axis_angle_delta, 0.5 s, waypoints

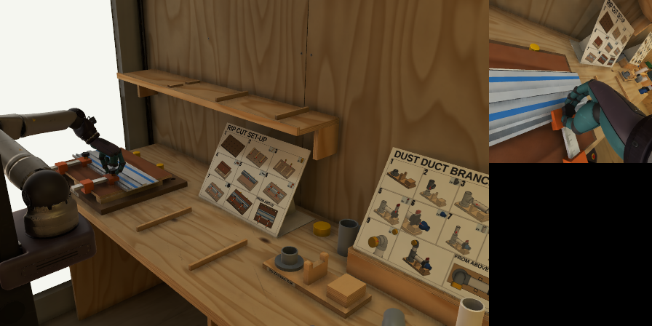R 437 382 100, -1 0 -100, 72 -70 -1, 23, tips 16 28 124, 23 65 125, 6 65 125, -10 40 63, -21 39 56. Base. Camera -333 -1229 811, 62 69 -37, 74 -67 -1

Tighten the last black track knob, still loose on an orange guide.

position: 0.0 0.2 0.0; gripper: 0.8; thumb: 0.3 3.1 -1.2; index: -0.2 -1.8 -0.6; middle: 0.0 -1.6 -0.7; ring: 0.0 0.1 -0.6; little: 0.0 0.2 -0.5
base: 0.0 0.0 0.0
